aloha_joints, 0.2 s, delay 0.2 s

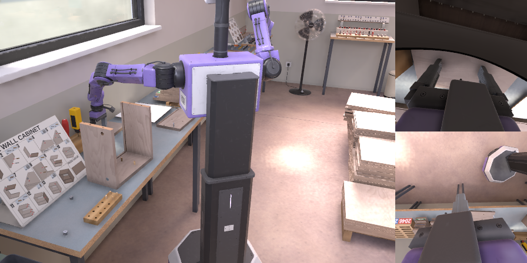R joints 155 -5 -32 97 40 -76 101, 475 -419 1171, 1 -1 -100, -90 44 -1, 0. L joints 90 61 47 62 96 63 -147, 502 544 830, 0 0 -100, 83 -56 0, 89. Torso joints 830. Base. Camera -1383 511 1663, 87 -25 -42, -27 -96 1
[1.579, 1.057, 0.825, 1.087, 1.678, 1.093, -2.569, 0.95, 2.698, -0.085, -0.562, 1.690, 0.700, -1.325, 1.762, 0.00, 0.830, 0.000, 0.000, 0.000]

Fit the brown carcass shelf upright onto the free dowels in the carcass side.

[1.663, 1.112, 0.765, 1.373, 1.521, 1.024, -2.459, 0.95, 2.696, -0.090, -0.558, 1.684, 0.702, -1.330, 1.771, 0.00, 0.829, 0.000, 0.000, -0.001]
